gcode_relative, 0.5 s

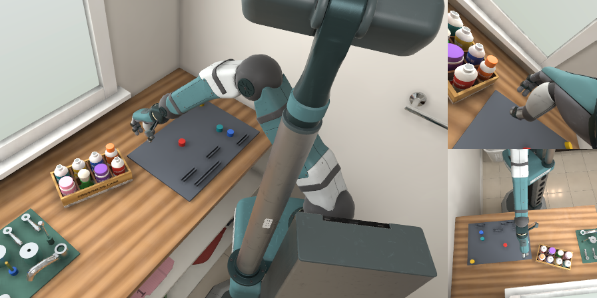R 412 525 118, 2 3 -100, 58 81 3, 38, tips 15 21 124, 24 73 125, 6 74 125. Base. Camera -402 282 1013, 67 -3 -75, 8 -99 11

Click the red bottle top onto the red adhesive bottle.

G91 G1 X58.2 Y-90.8 Z-31.9 A-5.2 B-5.4 C0.5 S37.6
